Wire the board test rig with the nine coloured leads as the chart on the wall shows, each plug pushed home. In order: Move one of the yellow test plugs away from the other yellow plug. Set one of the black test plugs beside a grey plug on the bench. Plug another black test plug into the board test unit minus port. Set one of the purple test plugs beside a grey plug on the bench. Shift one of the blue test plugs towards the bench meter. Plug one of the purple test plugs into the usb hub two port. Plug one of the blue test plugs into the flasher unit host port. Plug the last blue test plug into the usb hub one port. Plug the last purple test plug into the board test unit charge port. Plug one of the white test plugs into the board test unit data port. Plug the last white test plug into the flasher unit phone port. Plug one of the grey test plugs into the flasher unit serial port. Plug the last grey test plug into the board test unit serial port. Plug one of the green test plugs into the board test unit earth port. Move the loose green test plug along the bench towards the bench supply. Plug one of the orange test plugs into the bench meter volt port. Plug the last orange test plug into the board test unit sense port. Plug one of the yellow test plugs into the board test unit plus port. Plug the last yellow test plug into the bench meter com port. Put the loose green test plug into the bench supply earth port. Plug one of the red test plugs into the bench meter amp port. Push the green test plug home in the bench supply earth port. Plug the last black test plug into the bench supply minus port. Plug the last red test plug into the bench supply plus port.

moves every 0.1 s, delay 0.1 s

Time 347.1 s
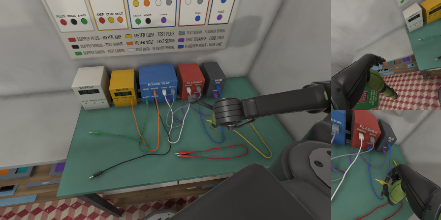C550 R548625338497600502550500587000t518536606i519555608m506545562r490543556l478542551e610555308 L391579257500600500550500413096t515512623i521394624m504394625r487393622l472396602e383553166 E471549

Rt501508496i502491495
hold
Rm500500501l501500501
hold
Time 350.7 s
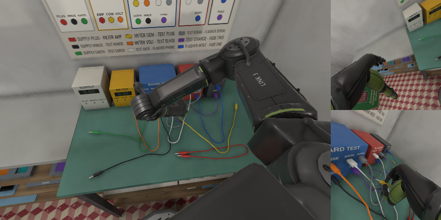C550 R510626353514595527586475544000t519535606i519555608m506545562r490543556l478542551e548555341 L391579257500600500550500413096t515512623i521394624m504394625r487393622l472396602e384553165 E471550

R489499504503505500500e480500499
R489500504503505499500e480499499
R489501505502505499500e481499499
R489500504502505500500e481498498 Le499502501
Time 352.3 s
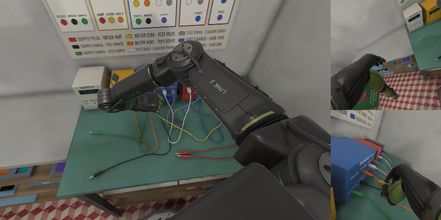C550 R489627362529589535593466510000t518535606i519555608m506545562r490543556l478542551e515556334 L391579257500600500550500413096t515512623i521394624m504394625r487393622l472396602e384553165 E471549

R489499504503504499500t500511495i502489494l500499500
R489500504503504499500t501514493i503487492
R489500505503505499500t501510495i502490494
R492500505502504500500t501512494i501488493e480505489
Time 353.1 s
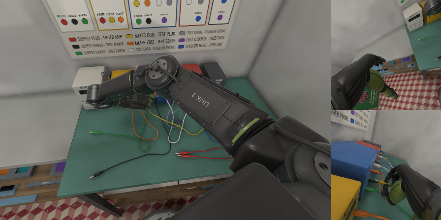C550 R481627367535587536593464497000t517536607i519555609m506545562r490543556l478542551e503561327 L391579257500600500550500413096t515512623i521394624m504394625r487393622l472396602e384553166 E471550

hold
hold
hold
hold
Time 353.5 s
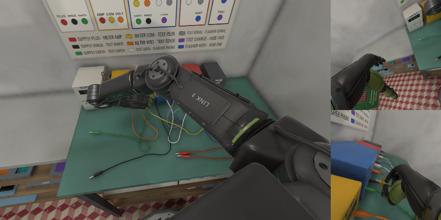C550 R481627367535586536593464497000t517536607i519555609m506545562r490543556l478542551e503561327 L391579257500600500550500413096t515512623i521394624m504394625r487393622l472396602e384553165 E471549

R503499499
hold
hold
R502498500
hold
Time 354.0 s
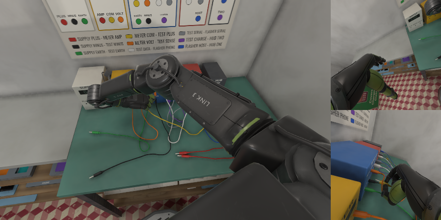C550 R481627367535587536593464497000t517536607i519555609m506545562r490543556l478542551e503561327 L391579257500600500550500413096t515512623i521394624m504394625r487393622l472396602e384553165 E471549

hold
R501499502500495500500
R501498504500491500500
R501497506500490500500
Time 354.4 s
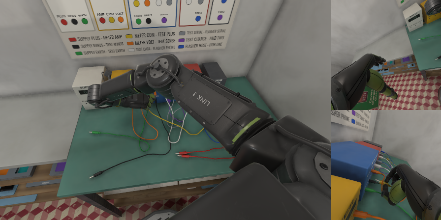C550 R481627368534586537593464500000t517536607i519555609m506545562r490543556l478542551e504560328 L391579257500600500550500413096t515512623i521394624m504394625r487393622l472396602e384553165 E471550

R500497506500490500500
R500497506500494500500
R501498506
hold
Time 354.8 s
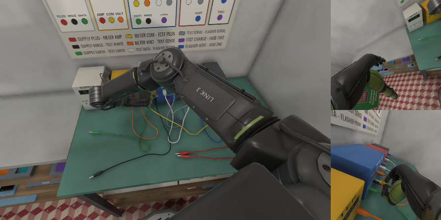C550 R480626371529586541592463512000t517536607i519555609m506545562r490543556l478542551e506557329 L391579257500600500550500413096t515512623i521394624m504394625r487393622l472396602e384553165 E471549

hold
hold
R500499499
R499498498
R499498500
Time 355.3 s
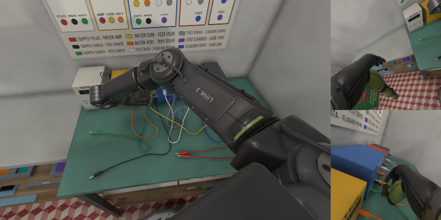C550 R480626371529586541592463512000t517536607i519555609m506545562r490543556l478542551e505557329 L391579257500600500550500413096t515512623i521394624m504394625r487393622l472396602e384553166 E471550

R500498502
R501499502
hold
hold
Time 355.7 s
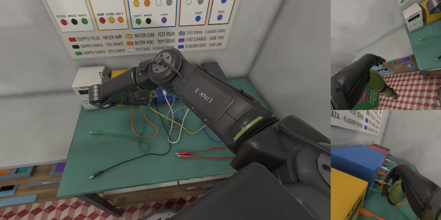C550 R480625372529586541592463512000t517536606i519555609m506545562r490543556l478542551e505557329 L391579257500600500550500413096t515512623i521394624m504394625r487393622l472396602e384553165 E471549

hold
R502499500502497501500
R502500501503495501500
R502499503502496500500
R501498504501499500500
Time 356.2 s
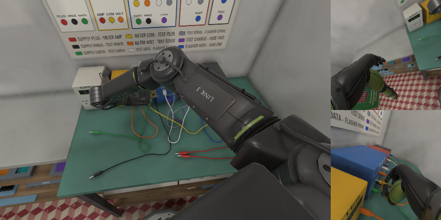C550 R480626372527586544592464515000t517536607i519555609m506545562r490543556l478542551e506556329 L391579257500600500550500413096t515512623i521394624m504394625r487393622l472396602e384553165 E471549

R500498504
R500498503
R500498503t502513493i503487492
R500497502t502515491i503485490
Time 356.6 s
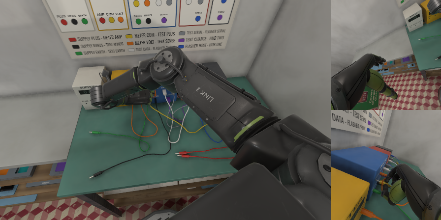C550 R479625374526585545592463515000t517536607i519555609m506545562r490543556l478542551e506556329 L391579257500600500550500413096t515512623i521394624m504394625r487393622l472396602e384553166 E471550

Rt502517490i504483489
Rt502519488i504481486
Rt503521487i505480485
Rt503522486i505479484
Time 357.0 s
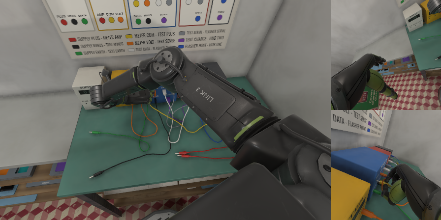C550 R479625374526585545592463515000t517536607i519555609m506545562r490543556l478542551e506556329 L391579257500600500550500413096t515512623i521394624m504394625r487393622l472396602e384553166 E471550

R500498501
R500498503
R500498505
R500498506500500500500
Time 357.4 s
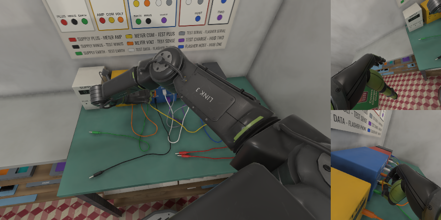C550 R479625375526585545592463515000t517537607i518555609m506545562r490543556l478542551e505557329 L391579257500600500550500413096t515512623i521394624m504394625r487393622l472396602e384553166 E471549

R500498507
R499499506
R499498507
R499499509
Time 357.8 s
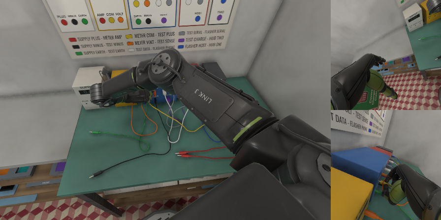C550 R479625376527585544592463515000t516537607i518556609m506545562r490543556l478542551e504557329 L391579258500600500550500413096t515512623i521394624m504394625r487393622l472396602e383553166 E471549

R499499510
R499499511
R499499512
hold
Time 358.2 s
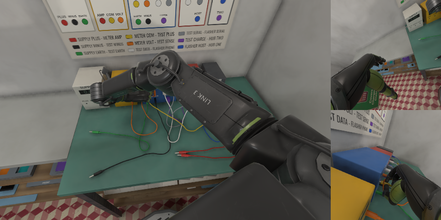C550 R478625378527585544592463515000t514537606i518556609m506545562r490543556l478542551e504558329 L391579258500600500550500413096t515512623i521394624m504394625r487393622l472396602e383553167 E471549

hold
R500499506
R501499503
R501499502
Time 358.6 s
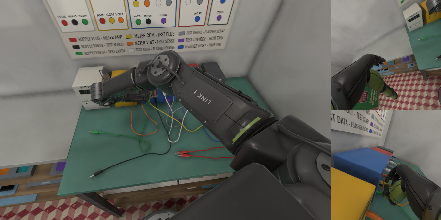C550 R478625378527585545592463515000t514537606i518556610m506545562r490543556l478542551e504558329 L391579258500600500550500413096t515512623i521394624m504394625r487393622l472396602e383553167 E471550

R501499502
R501499503
R500499505
hold
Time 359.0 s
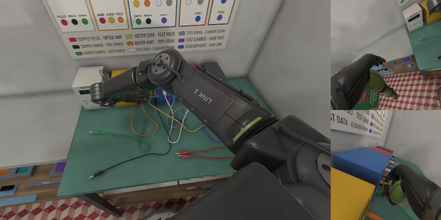C550 R479625377527585545592463515000t514537606i518556609m506545562r490543556l478542551e504558329 L391579258500600500550500413096t515512623i521394624m504394625r487393622l472396602e384553166 E471549

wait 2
R500499506
R500499508501500501500
R500498509
R499498511501500500500
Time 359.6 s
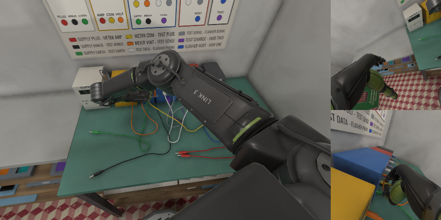C550 R478625378527585545592464515000t514537606i518556609m506545562r490543556l478542551e504558329 L391579258500600500550500413096t515512623i521394624m504394625r487393622l472396602e383553167 E471549

R499498512
R499497512
R500498512
R500499512
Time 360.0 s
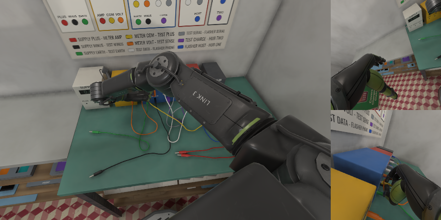C550 R478625379527585545592463514000t513537606i518556610m506545562r490543556l478542551e503559329 L391579258500600500550500413096t515512623i521394624m504394625r487393622l472396602e383553167 E471550

R500500511
R500501511
hold
R500502511
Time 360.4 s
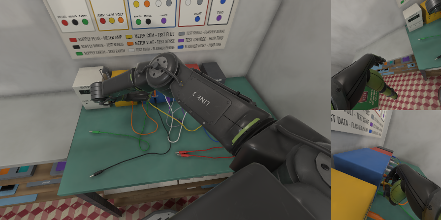C550 R478625379527585545592463514000t512538606i518556610m506545562r490543556l478542551e503559329 L391579258500600500550500413096t515512623i521394624m504394625r487393622l472396602e383553168 E471549

R500501511
R500499511
R501499507
R501500503
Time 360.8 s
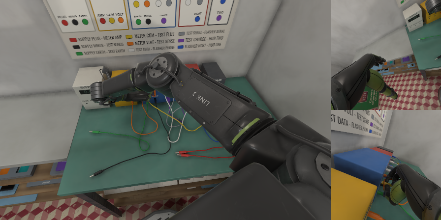C550 R478625379527585545592463514000t512538606i518556610m506545562r490543556l478542551e503559329 L391579258500600500550500413096t515512623i521394624m504394625r487393622l472396602e383553168 E471550

R501500502
R501500502
R501500503
R501499505
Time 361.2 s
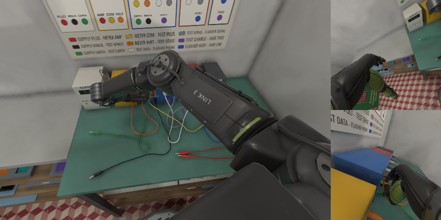C550 R478625378527585546592463514000t513537606i518556610m506545562r490543556l478542551e504558329 L391579258500600500550500413096t515512623i521394624m504394625r487393622l472396602e384553166 E471549

hold
hold
hold
R500499507
R500499509501500500500
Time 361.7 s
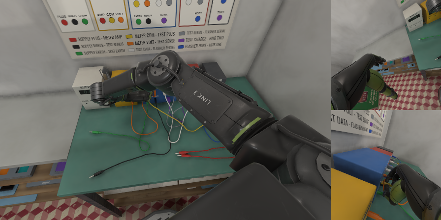C550 R478625378527585545592463514000t513537606i518556610m506545562r490543556l478542551e504558329 L391579258500600500550500413096t515512623i521394624m504394625r487393622l472396602e384553167 E471550

R500498511
R500498513
hold
R500499512
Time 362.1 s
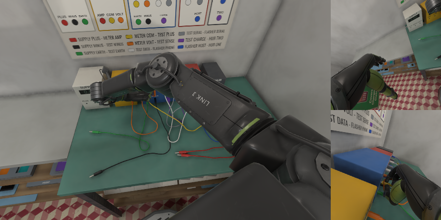C550 R478625379527585545592463513000t512538606i518556610m506545562r490543556l478542551e503559329 L391579258500600500550500413096t515512623i521394624m504394625r487393622l472396602e383553167 E471550

R500500512
R500501512
Re501507500
R500502512
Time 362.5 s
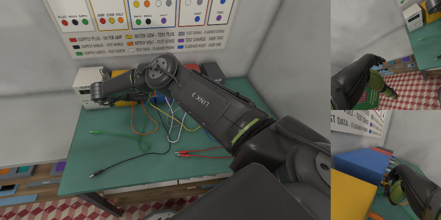C550 R478625380527585546592463513000t512538606i518556610m506545562r490543556l478542551e502560329 L391579258500600500550500413096t515512623i521394624m504394625r487393622l472396602e383553168 E471549

R500501511
R500499509
R501499505
R502499501
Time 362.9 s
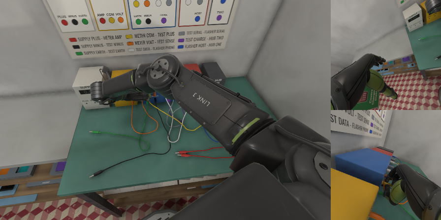C550 R478625380527585546592463513000t513538606i518556609m506545562r490543556l478542551e503561329 L391579258500600500550500413096t515512623i521394624m504394625r487393622l472396602e383553167 E471550

R502500500
R501500500
R501500501
R501500503
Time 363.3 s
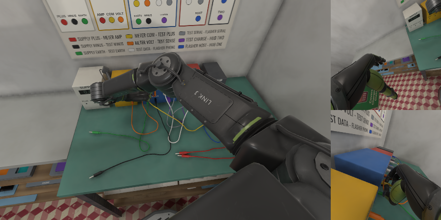C550 R478625378527585546592463513000t514537606i518556609m506545562r490543556l478542551e505560328 L391579258500600500550500413096t515512623i521394624m504394625r487393622l472396602e384553166 E471549

hold
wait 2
Ri505478483
Rt506515491i504484488m500499503r500499502l500499501
Rt504503498i501497495m500499506r500499504l501498506
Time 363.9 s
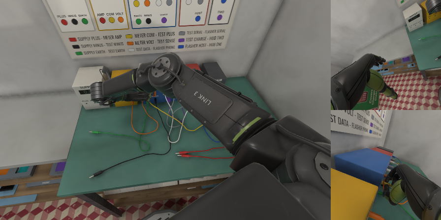C550 R478625379527585546592463513000t514537606i518556609m506545562r490543556l478542551e504560329 L391579258500600500550500413096t515512623i521394624m504394625r487393622l472396602e384553166 E471549

Rt504495500i500506498m500498507r500497507l501498505
Rt504493501i499507499m500499504r500498508
Rt503493502i499507500m500500502l500500502
Rt501494501i499505500m500500502r500500502l500500502
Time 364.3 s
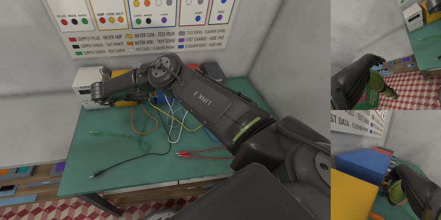C550 R478625379527585546592463513003t517534606i518560607m506543569r490540563l479539556e504560328 L391579258500600500550500413096t515512623i521394624m504394625r487393622l472396602e384553166 E471550

Rr500500501
R501498500m500500502l500500502
R500493497t499502500i500499500m500500503
R499487493t500507498i501494498m500500501r500501498l501500500
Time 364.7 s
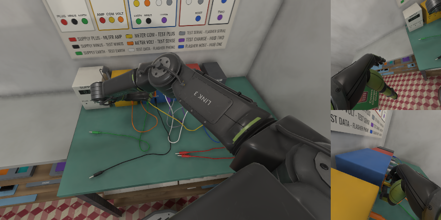C550 R478625379527585546592463514009t518530606i518564607m506543571r490540566l478539558e504560328 L391579257500600500550500413096t515512623i521394624m504394625r487393622l472396602e384553166 E471550

R503479484t501513495i502488495m500500497r500500497l501500497
R512474477500501501500t501513494i502488494m500500497
R531478484499505503500t499495502i499504503m500500502r500500502l500500502
R549484496499508504500m500500502r500500502l500500502e542477518
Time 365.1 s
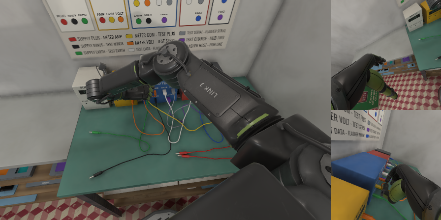C550 R480617373526585546592464513000t519540602i519554603m507543570r491540563l479539556e509552331 L391579257500600500550500413096t515512623i521394624m504394625r487393622l472396602e384553165 E471549

R558490506500510505500m500500502e546476515
R560493510500511505500m500500502r500500501l500500501
R560493511499512505500i500501500
R560493511500511505500
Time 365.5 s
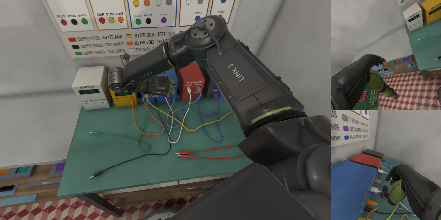C550 R502612374526586543596471501007t517531606i518563608m507543573r491540565l479539559e529542338 L391579257500600500550500413096t515512623i521394624m504394625r487393622l472396602e384553165 E471549

R560493511501511505500
R559493511501511505500
R559493511501511505500
R559493511501511504500
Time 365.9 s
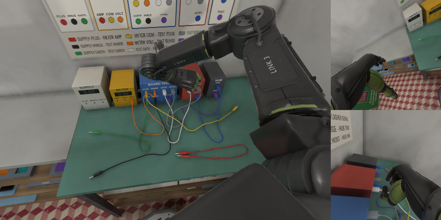C550 R528609380526588539596479484007t517531606i518563608m507543574r491540566l479539559e552539339 L391579257500600500550500413096t515512623i521394624m504394625r487393622l472396602e384553165 E471549

R559493512501510504500
R559493512502510505500
R559493511502511505500
R558493511502511504500
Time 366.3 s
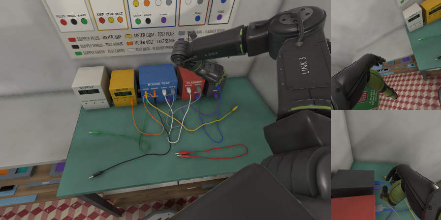C550 R554607385525590536594486469007t517531606i518563608m507543574r491540566l479539559e573538335 L391579257500600500550500413096t515512623i521394624m504394625r487393622l472396602e383553165 E471549

R558493511503511504500
R558493511503510504500
R558493511503510504500
R556493510503510503500
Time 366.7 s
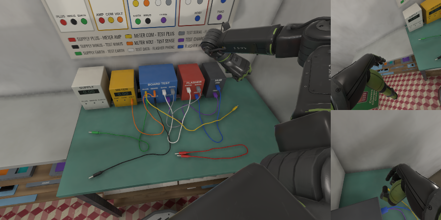C550 R580604391525590535588494453007t517531606i518563608m507543574r491540566l479539559e587540328 L391579257500600500550500413096t515512623i521394624m504394625r487393622l472396602e383553165 E471550

R544494508503508502500
R530496505502506502500
R514497502e504506498
Re502504499
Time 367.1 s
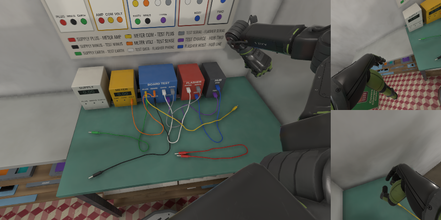C550 R600602395525590535582500442007t517531606i518563608m507543574r491540566l479539559e593542324 L391579257500600500550500413096t515512623i521394624m504394625r487393622l472396602e383553165 E471549

hold
R499498499
hold
hold
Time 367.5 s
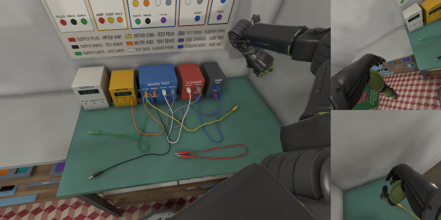C550 R600602395525590535581500442007t517531606i518563608m507543574r491540566l479539559e594543324 L391579257500600500550500413096t515512623i521394624m504394625r487393622l472396602e383553165 E471550

hold
R499499499
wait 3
B501503498
B503513494
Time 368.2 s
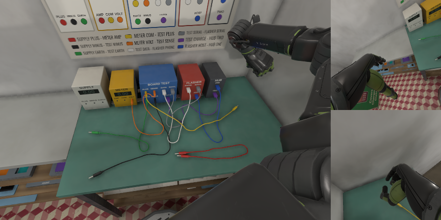C550 R600602395525590535581500442007t517531606i518563608m507543574r491540566l479539559e594543324 L391579257500600500550500413096t515512623i521394624m504394625r487393622l472396602e383553165 E471549

B506527487
B509540481
R493494496501500499500 B511549477
B512553475
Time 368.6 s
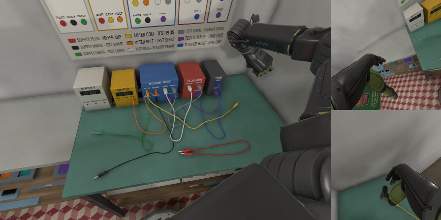C550 R599602395525590535581500442007t517531606i518563608m507543574r491540566l479539559e591543323 L390578257499600500550500413096t515512623i521394624m504394625r487393622l472396602e381553164 E471549

B512553475
B511548477
B509540481
B506528487
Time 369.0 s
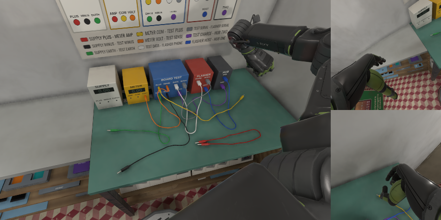C550 R601601395526590536581500442007t517531606i518563608m507543574r491540566l479539559e595543325 L391579258500600500550500413096t515512623i521394624m504394625r487393622l472396602e384553166 E471550

B503514493
hold
hold
hold
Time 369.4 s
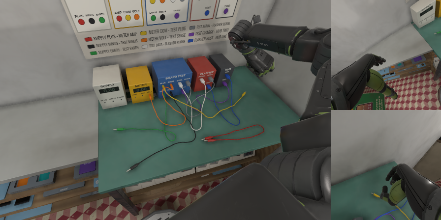C550 R601601395526590536581500442007t517531606i518563608m507543574r491540566l479539559e596543324 L392579258500600500550500413096t515512623i521394624m504394625r487393622l472396602e384553166 E471550

hold
hold
hold
R499498499
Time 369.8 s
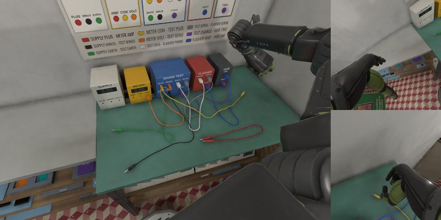C550 R600602395525590536581500442007t517531606i518563608m507543574r491540566l479539559e593543324 L391579257500600500550500413096t515512623i521394624m504394625r487393622l472396602e383553165 E471549

hold
hold
R501501499t500499500i500501500
R499512499500499500500
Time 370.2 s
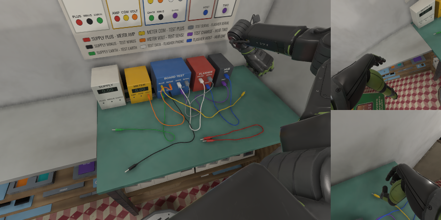C550 R600602395525590536581500442007t517531606i518563608m507543574r491540566l479539559e594543324 L391579257500600500550500413096t515512623i521394624m504394625r487393622l472396602e383553165 E471550

R498526499500498500500
R499539499500497500500t500499500
R499548500500496500500e495519505
R499550500501496500500e494523506
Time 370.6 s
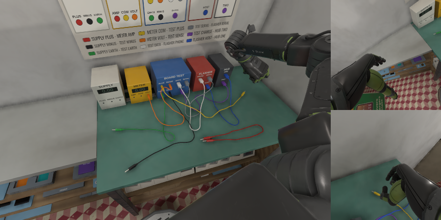C550 R600613395524590536583500444009t517530606i518564608m507543574r491540566l479539559e592546326 L391579257500600500550500413096t515512623i521394624m504394625r487393622l472396602e383553165 E471550

R499547500501496500500e493522505 Le499501501
R499533499
R499518498500499500500
R499507499
